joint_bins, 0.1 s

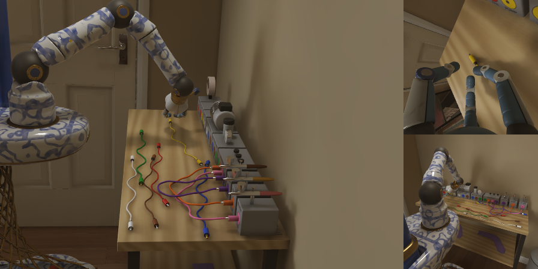R joints -28 55 -18 92 -98 -64 -138, 527 319 62, -8 76 -65, 5 -64 -76, 24, tips 0 -32 146, 12 7 146, -12 6 147. Torso joints 532. Base. Camera 405 -1501 660, 13 93 -35, 99 -11 6

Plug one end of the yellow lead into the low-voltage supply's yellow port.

128 128 128 128 128 128 128 43 128 128 128 128 128 128 128 128 128 128 128 128 128
